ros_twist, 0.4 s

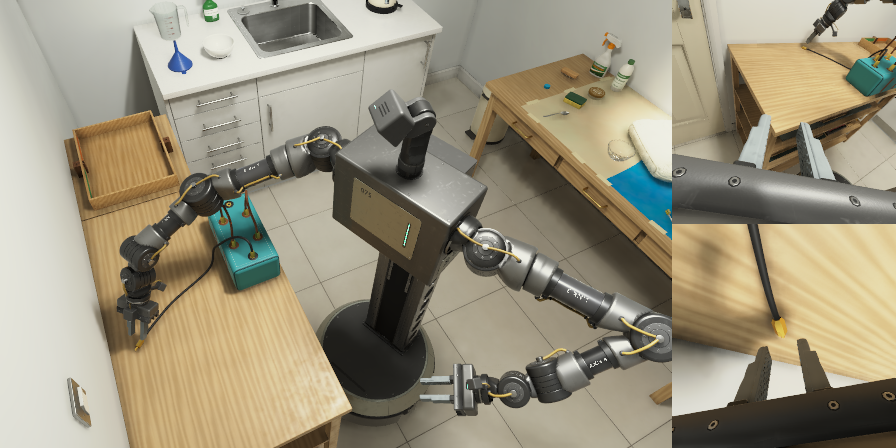R 714 -433 62, 42 17 -89, -37 93 0, 30. L 343 328 256, 51 -75 -42, -83 -56 0, 30. Base. Camera 829 401 1428, -48 -39 -78, -66 75 4

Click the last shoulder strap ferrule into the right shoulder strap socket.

right_twist: {linear: {x: 0.004, y: -0.002, z: -0.021}, angular: {x: 0.00, y: -0.02, z: 0.00}}
right_gripper: {position: 0.030}
left_twist: {linear: {x: 0.000, y: 0.000, z: 0.000}, angular: {x: 0.00, y: 0.00, z: 0.00}}
left_gripper: {position: 0.030}
cmd_vel: {linear: {x: 0.000, y: 0.000}, angular: {z: 0.000}}
